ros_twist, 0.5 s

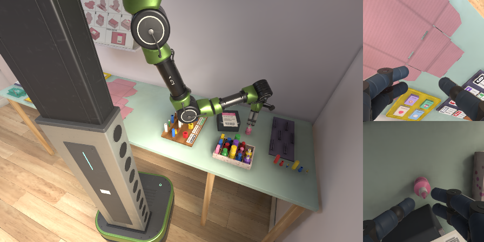R 282 -667 91, -9 2 -100, -97 24 9, 21, tips 0 -20 145, 12 18 146, -12 18 146. L 378 428 194, 17 23 -96, -28 94 17, 39, tips 0 29 145, 12 -27 146, -12 -27 146. Base. Camera -541 -443 792, 73 15 -67, 19 -98 -1

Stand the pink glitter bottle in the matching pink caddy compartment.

right_twist: {linear: {x: 0.001, y: 0.000, z: -0.045}, angular: {x: 0.00, y: 0.00, z: 0.00}}
right_gripper: {position: 0.021}
right_thumb: {thumb_x: 0.000, thumb_y: 0.000, thumb_z: 0.000}
right_index: {index_x: 0.000, index_y: 0.000, index_z: 0.000}
right_middle: {middle_x: 0.000, middle_y: 0.000, middle_z: 0.000}
left_twist: {linear: {x: 0.000, y: 0.001, z: 0.000}, angular: {x: 0.00, y: 0.00, z: 0.00}}
left_gripper: {position: 0.039}
left_thumb: {thumb_x: 0.000, thumb_y: 0.000, thumb_z: 0.000}
left_index: {index_x: 0.000, index_y: 0.000, index_z: 0.000}
left_middle: {middle_x: 0.000, middle_y: 0.000, middle_z: 0.000}
cmd_vel: {linear: {x: 0.000, y: 0.000}, angular: {z: 0.000}}
